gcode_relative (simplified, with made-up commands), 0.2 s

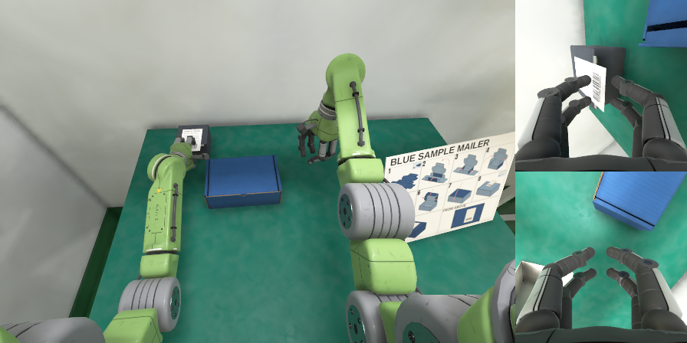R 569 -193 179, -7 12 -99, 89 45 0, 15, tips 19 -16 147, 18 15 147, -18 16 146, -18 -16 146. L 701 212 79, 82 0 -58, -58 0 -82, 29, tips 18 22 147, 18 -22 147, -18 -23 147, -18 22 146. Base. Camera 109 -4 722, 60 -3 -80, -5 -100 0

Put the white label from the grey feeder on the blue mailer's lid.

T1 G91 G1 X-0.3 Y0.0 Z0.2 A0.0 B0.0 C0.0 S16.0
T2 G91 G1 X0.0 Y0.0 Z0.0 A0.0 B0.0 C0.0 S23.1
T2 M100 (thumb) 0.0 -4.5 -0.2
T2 M100 (index) 0.0 4.3 -0.1
T2 M100 (middle) 0.0 4.3 -0.2
T2 M100 (ring) 0.0 -3.3 -0.1
